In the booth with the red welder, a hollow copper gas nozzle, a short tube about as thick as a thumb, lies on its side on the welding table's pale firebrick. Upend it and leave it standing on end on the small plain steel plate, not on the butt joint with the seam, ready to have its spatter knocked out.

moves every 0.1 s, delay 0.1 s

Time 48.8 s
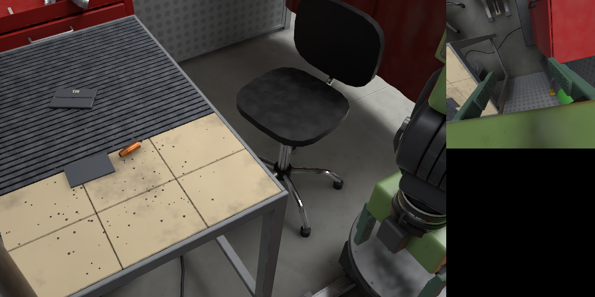C547 R557646327500600500550500413104e581473356

hold
B500500496
B500500487
B500500474
B500500461
B500500450
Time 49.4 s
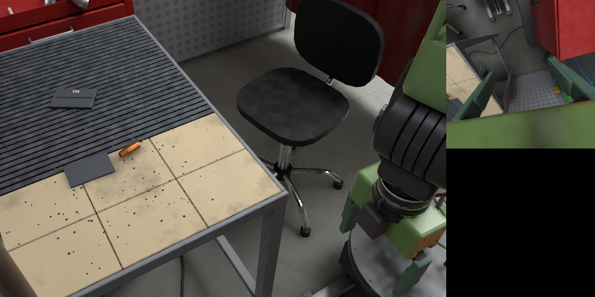C547 R548646336500600500543500410104e574473362

B500500442
B500500435
B500500429
B500500426
B500500426
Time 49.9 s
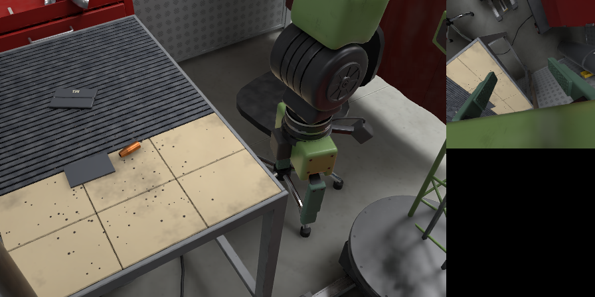C547 R523646371500600500519500402104e555473390

B500500428
B500500432
B500500439
B500500448
B500500458
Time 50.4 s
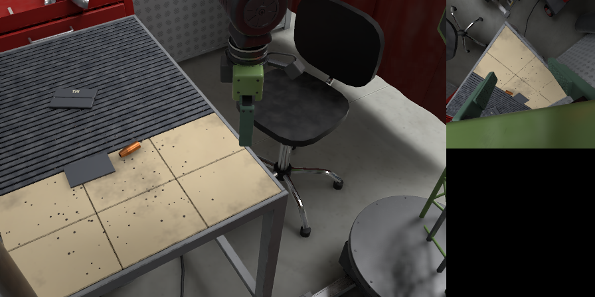C547 R507646410500600500494500400104e543473420

B500500469
B500500482
hold
hold
hold
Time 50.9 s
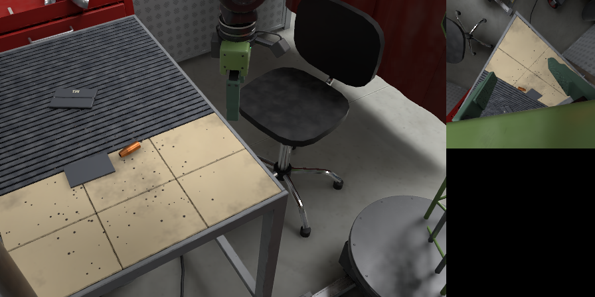C547 R505646420500600500488500401104e541473428

hold
R493506504501497497460
R484513507502493494460
R473521512503490492460
R467524516503488490460
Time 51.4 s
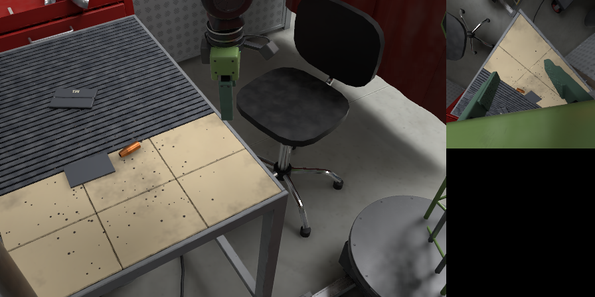C547 R499651423508600503498503400076e534480429

R463524519503487490460
R461524519503487490500
R462523519504487490500
R461524519504487490500
R461525519503487491500
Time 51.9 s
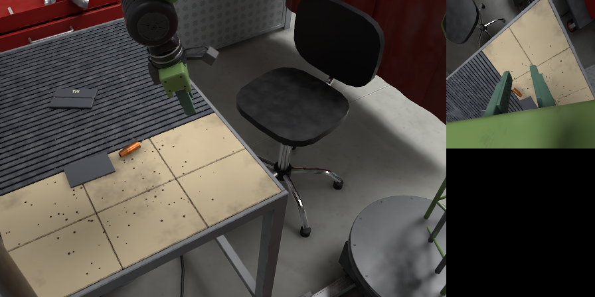C547 R477665433526596514524507403036e515502433

R462525519503487491500
R462526519504487490500
R463528518504487490500
R465530516504487490500
R468531514504487490500
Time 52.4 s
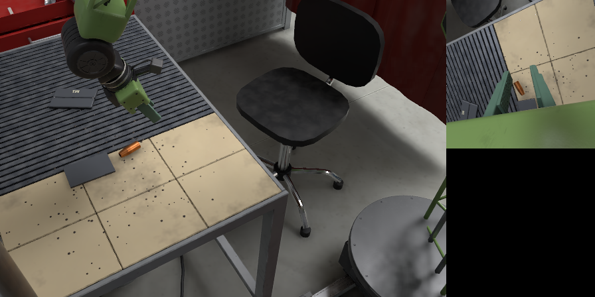C547 R457679443539588527548506413036e499530434

R472534511504486489500
R476535509504486489500
R483532505504489491500
R489527502503491494500
R494519500502495497500
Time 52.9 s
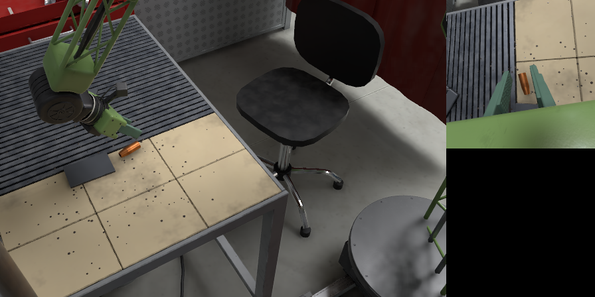C547 R445697447547577543567500426035e489559431

R498513499501498499500
R500507500
R500503500
hold
hold
R500500500
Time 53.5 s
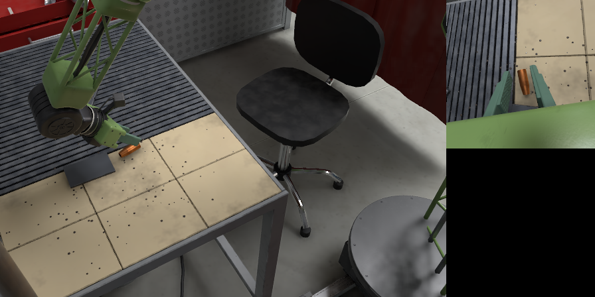C547 R444701447547577544568500427035e488563430

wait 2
R502510502
R502519504
R498521500500500499500
R494516495
R494510494
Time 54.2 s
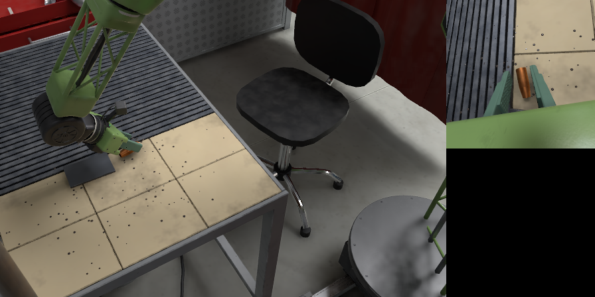C547 R443708447547576544568500427035e486571430

R496506497
hold
hold
hold
R500500500500500500464
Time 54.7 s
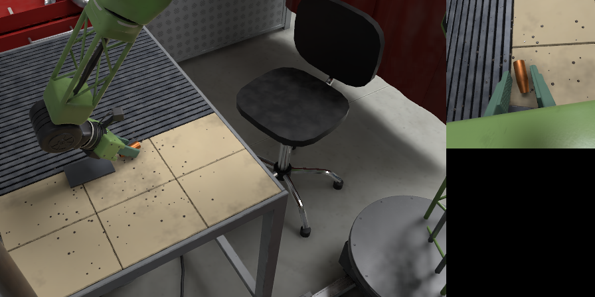C547 R442710446547576544568500427035e486573429

hold
hold
hold
hold
hold
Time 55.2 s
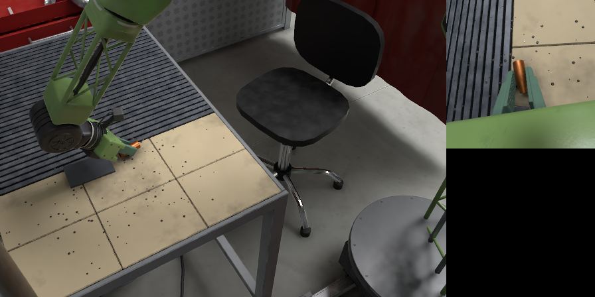C547 R442710446547576544568500427019e486573429

R500498499
R499492499500500501500
R498486499499500502500
R497482498497501507500
R494482496495501512500
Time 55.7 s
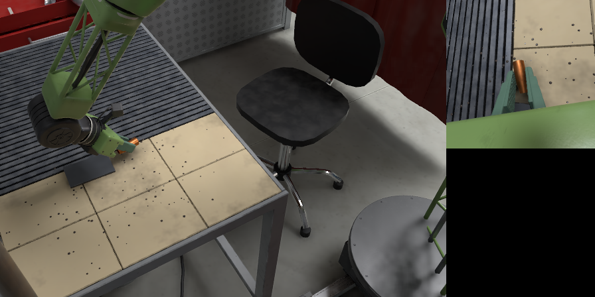C547 R441705446544580542568502427019e487566429

R493483495493501515500
R492487495492502516500
R490489494492502516500
R490491493492502516500
R489493492492502515500
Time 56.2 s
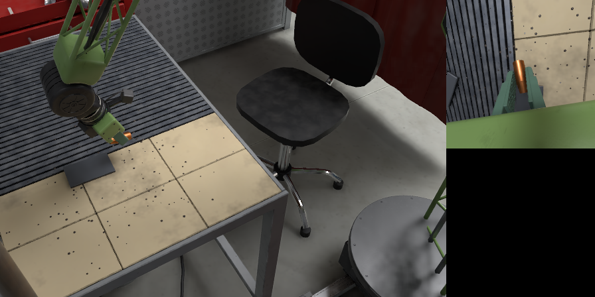C547 R437698442519594529564511424019e493545433

R488493493492502515500
R488493492491502516500
R488494492491502516500
R487496492491502516500
R487497492491502515500
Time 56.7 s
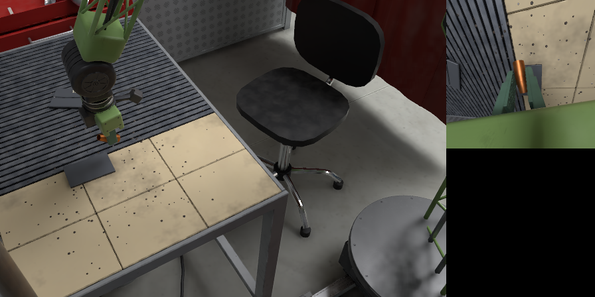C547 R430695438490599513556516419019e497534436

R488498491491502515500
R487499491491502515500
R488500492491501514500
R489500493491501512500
R490501493490501512500
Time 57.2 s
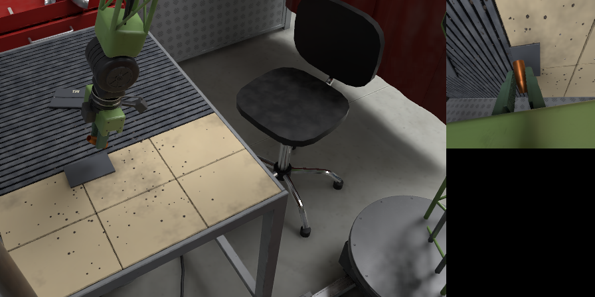C547 R423694434465594497549516414019e497532440

R489503492489501513500
R489504492488501513500
R490505493488501513500
R491506493488501513500
R492507494487501513500
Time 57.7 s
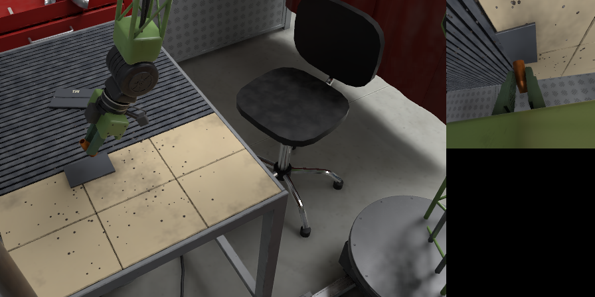C547 R417696429443580479544508411019e494538445

R493506495488501512500
R495506497490500510500
R497506498493500507500
R498506499496500504500
R499505499
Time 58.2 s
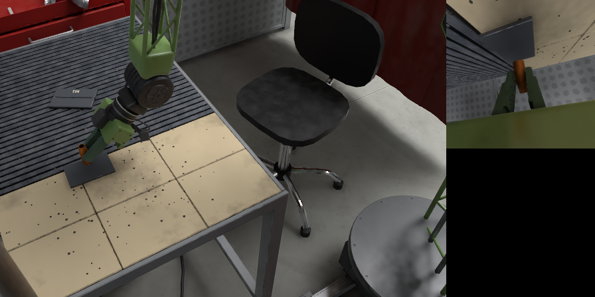C547 R415700427432565468543500410019e491547449

hold
hold
R500500500
R500504500499500502500
R500509500
R500510500499500502500
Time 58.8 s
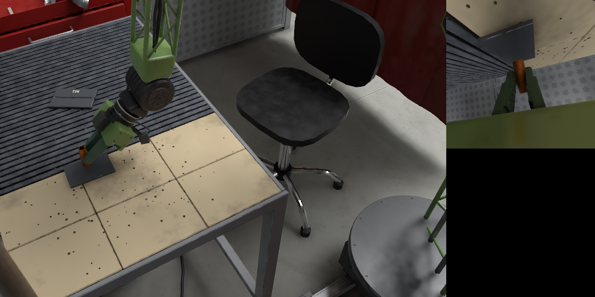C547 R415701427430564467543500410019e490550449

R501508500
R500506500
R500503500
R500501500
hold
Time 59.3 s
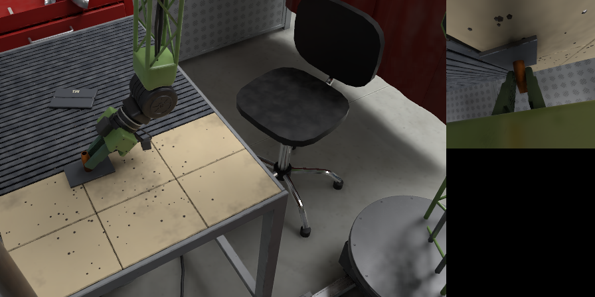C547 R415705427430563466543500410019e489553449

hold
R500501500
hold
R500502500
hold
hold
R500502500500500500540
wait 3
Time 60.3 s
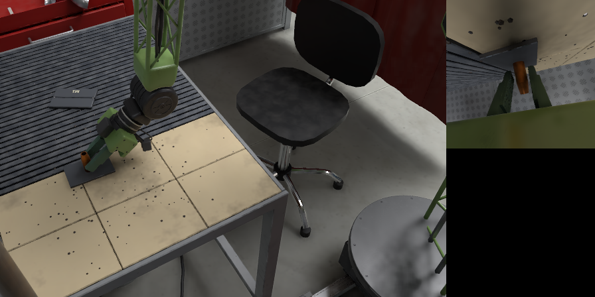C547 R415705427429562466543500410042e489554449

hold
hold
R503496501
R508491504
R514481507
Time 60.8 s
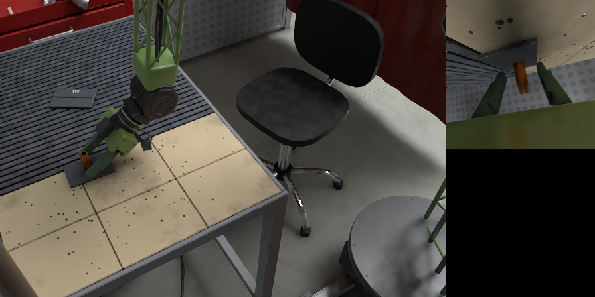C547 R416704428429562466543500410060e489552450

R519470509
R522462510
R521458510
R517462508
R512471505
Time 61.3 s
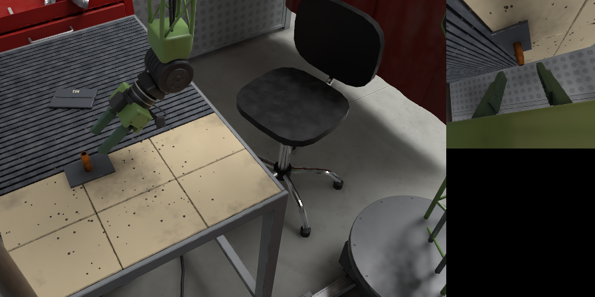C547 R426685433429562467543500410060e497531454

R507483503
R502493501
hold
hold
hold
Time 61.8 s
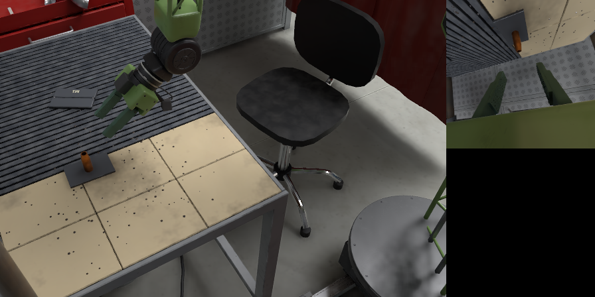C547 R429679434429562466543500410060e499527455

hold
hold
hold
hold
hold
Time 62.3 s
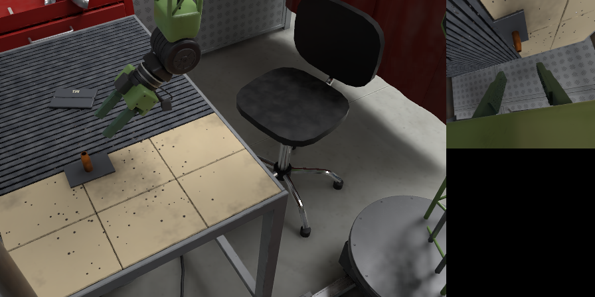C547 R429679434429562466543500410060e499527455

hold
hold
hold
hold
hold
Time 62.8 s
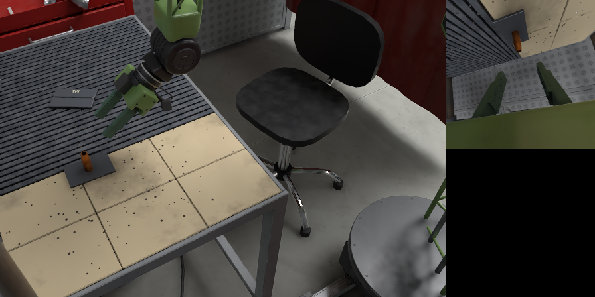C547 R429679434429562466543500410060e499527455

done
